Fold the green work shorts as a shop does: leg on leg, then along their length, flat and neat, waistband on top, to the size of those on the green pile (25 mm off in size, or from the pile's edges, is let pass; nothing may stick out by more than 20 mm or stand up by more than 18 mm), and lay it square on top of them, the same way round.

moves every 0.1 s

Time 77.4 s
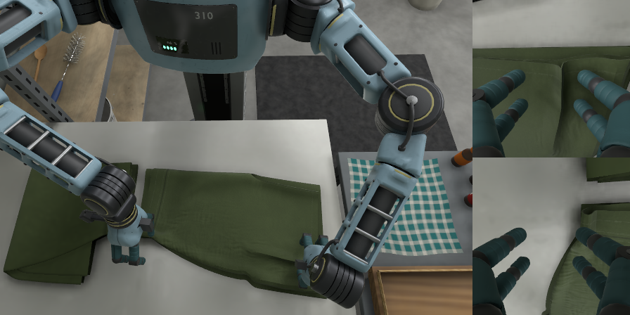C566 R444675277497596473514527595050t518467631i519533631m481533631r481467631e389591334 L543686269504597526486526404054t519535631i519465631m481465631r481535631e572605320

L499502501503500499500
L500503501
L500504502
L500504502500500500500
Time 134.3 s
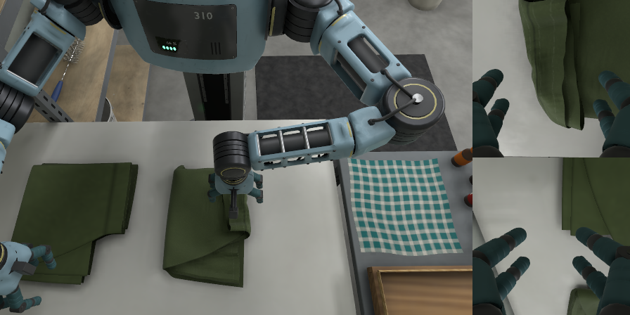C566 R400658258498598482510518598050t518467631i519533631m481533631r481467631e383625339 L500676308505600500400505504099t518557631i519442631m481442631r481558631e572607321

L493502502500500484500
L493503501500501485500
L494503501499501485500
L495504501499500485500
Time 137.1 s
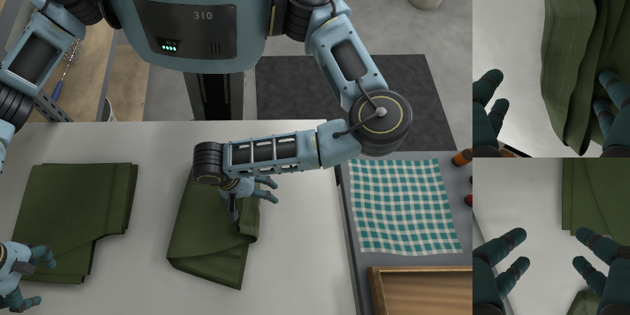C566 R400658258498598482510518598050t518467631i519533631m481533631r481467631e383625339 L510683308541591499409541504100t518558631i519442631m481442631r481558631e559606315

L512500501
L512500501t501501500
L512500501
L512500501
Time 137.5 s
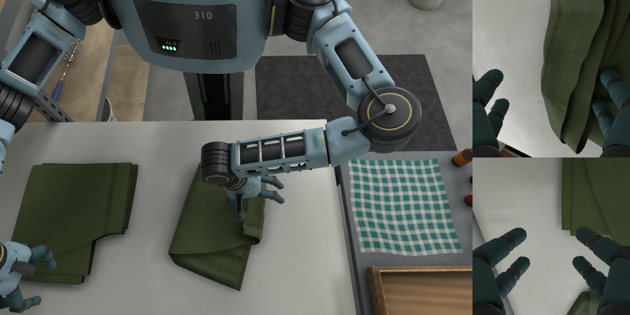C566 R400658258498598482510518598050t518467631i519533631m481533631r481467631e383625339 L514683307541591499409541504101t519559631i519442631m481442631r481557631e563606316

L513501501r500499501
L512501501t500499500
L512500501t499499500r500499500
L511500501r500499500
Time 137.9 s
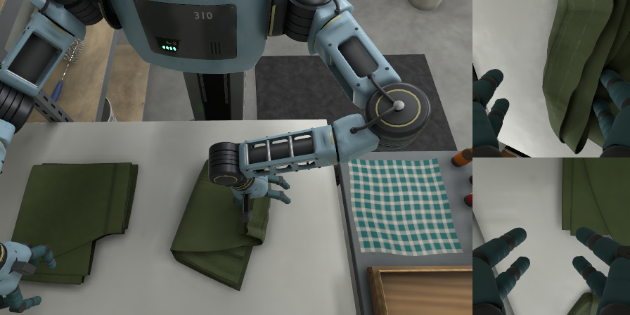C566 R400658258498598482510518598050t518467631i519533631m481533631r481467631e383625339 L518683307541591498409541504100t519559631i519442631m481442631r481557631e566606317

L509500501t499499500
hold
L502500501r500500501
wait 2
Lr500499500
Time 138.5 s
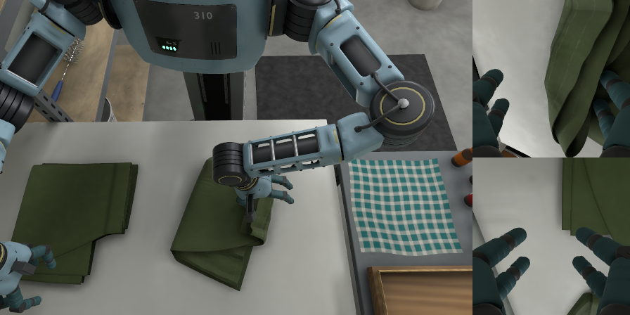C566 R400657258498598482510518598050t518467631i519533631m481533631r481467631e383625339 L520683307541591499409541504100t518558631i519442631m481442631r481558631e568606318

Lt501499501
L501500501
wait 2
R506499506500500499500t500494500i500506500m500506500r500494500 L501501501
R512500511501500498500t500482500i500518500m500518500r500482500 Lr500500499
R517500515501501497500t500482500i500519500m500519500r500481500 Lt500500499
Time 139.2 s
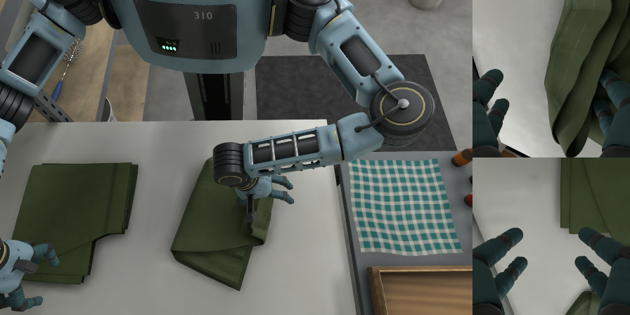C566 R401658259499598482510518598063t518459631i519539631m481539632r481461631e382626340 L520683307541591499409541504099t519558632i519442631m481442631r481558631e568606318

R520500517501501497500
R522501519501502496500 Lr500499500
R524501520501502495500
R525502522502502495500
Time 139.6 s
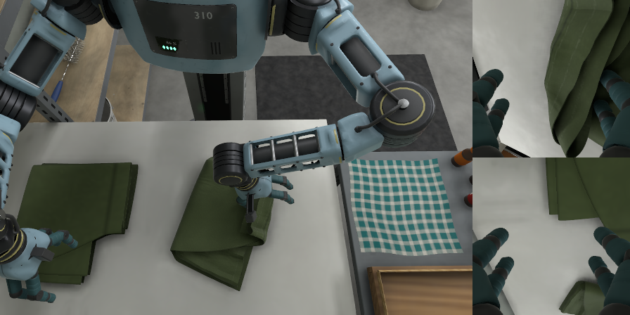C566 R409658264503598482513517598088t518448631i519553631m481552631r481448631e381629342 L520683307541591499409541504100t519558631i519442631m481442631r481558630e568606318

R527502523502502495500 Lr500499501
R529502524502502495500 Lt499500500
R530502524502502494500m500501500e498506505
R531503525502502494500
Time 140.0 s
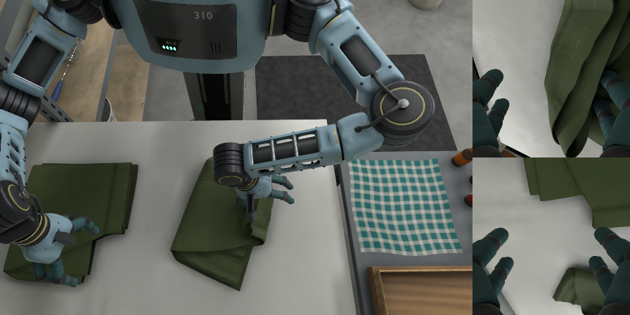C566 R418659272508598484516515598089t518448631i519553631m481552631r481447631e381632344 L520683307541591499409541504100t518558631i519442631m481442631r481558631e568606318

R531504526502502494500
R533505527502502493500
R534505527502503493500e498505504 Lt500501501
R535505528502503493500e498504503
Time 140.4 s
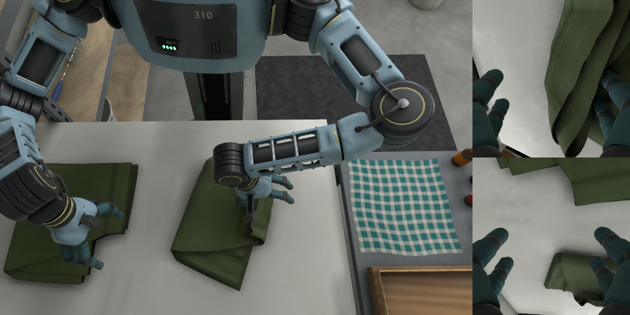C566 R430660280515598485520512597089t518448631i519553631m481553631r481447631e380635346 L520683307541591499409541504100t518558631i519442631m481442631r481558631e568606318

R535505529503503493500 Lt501500501
R536506529502502493500
R537506529502502493500 Li500501500m500501500r500497501
R539507530502502493500 Lt500497500i500507501m500507501r500492501
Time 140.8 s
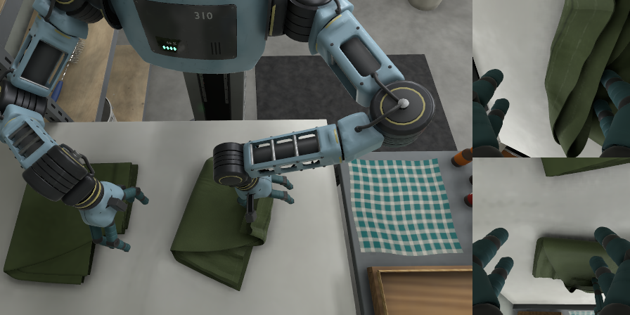C566 R442662289522597486524509597089t518448631i519553631m481553631r481447631e381638347 L520683307541591499409541504100t519559632i519442631m481443631r481558631e568606318

R541508532502502494500 Lt500493501i500513502m500512502r500487502
R543509533501502494500 Lt500491501i500514502m500514502r500485502
R544510534501501494500 Lt500494501i500508501m500508501r500491501
R544510533501501494500 Lt500497500i500502500m500502500r500498500
